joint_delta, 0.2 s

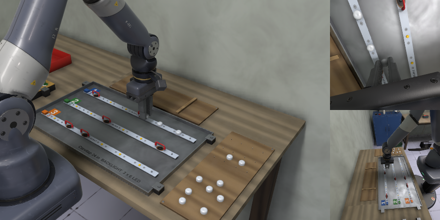R joints 3 43 97 0 40 -92, 482 -20 47, 1 0 -100, -100 1 -1, 15. Torso joints 533. Base. Camera -195 -599 640, 67 50 -55, 60 -80 1

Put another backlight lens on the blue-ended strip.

R430514472504514566485 B500500500
